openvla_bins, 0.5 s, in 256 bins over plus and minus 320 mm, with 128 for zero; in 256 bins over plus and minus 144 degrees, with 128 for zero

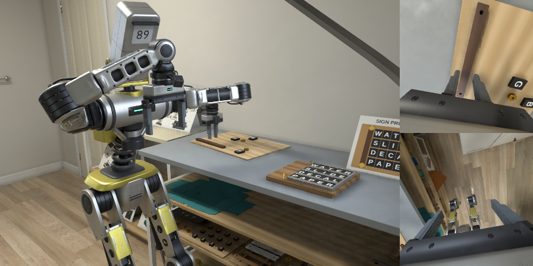R -95 -19 971, 4 97 24, -70 20 -69, 110. L 69 16 1838, 4 97 24, 80 -17 58, 31. Base. Camera 519, -4 -97 -24

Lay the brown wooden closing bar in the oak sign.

128 128 128 128 128 128 255 128 138 130 128 128 128 72 128 128 128
